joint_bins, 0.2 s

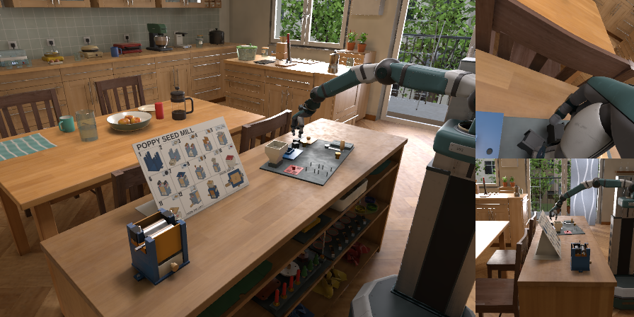R joints 102 78 43 29 15, -79 -741 885, 17 7 -98, -41 -90 -14, 21, tips 15 22 125, 15 72 126, 6 43 74. Torso joints 739. Base. Camera 1320 77 1474, -69 -60 -42, -66 75 1

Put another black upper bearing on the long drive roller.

128 134 123 127 128 56 128 128 128 128 128 128 128 128 128 128 128 128 128
